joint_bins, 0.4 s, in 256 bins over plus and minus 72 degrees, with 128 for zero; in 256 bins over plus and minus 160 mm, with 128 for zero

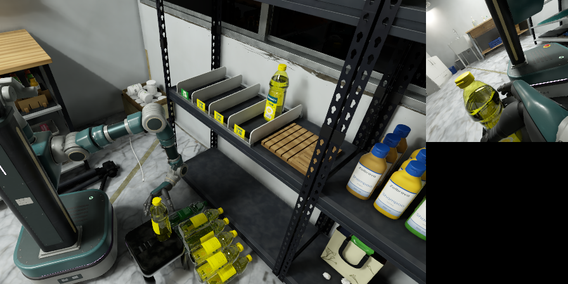R joints 10 112 -101 100 -46 76 65, -137 -449 355, -89 9 -45, 10 100 0, 96, tips 15 -12 123, 21 105 124, 4 106 125, -13 107 121, -28 105 102. Torso joints 138. Base. Camera -889 -469 1360, 74 -22 -64, -27 -96 1

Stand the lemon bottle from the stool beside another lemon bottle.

132 117 101 94 177 147 106 255 128 128 128 128 128 128 128 128 128 128 128 128 128 128 128 128 128 128 128
